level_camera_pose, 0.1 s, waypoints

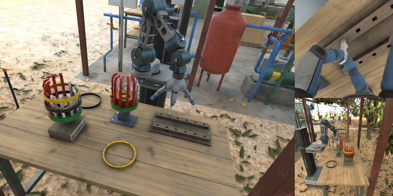R 203 579 838, 1 100 0, -9 0 -100, 2, tips 0 -11 157, 116 0 145, 0 10 157, -115 0 146. Base. Camera 714, 6 56 83, 99 -10 0
R551645459501600500491500400002t500500500i500500500m500500500r500500500 B500500500

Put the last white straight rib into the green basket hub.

R550638459501600500491500400000t500513493i490500507m500480488r509500507
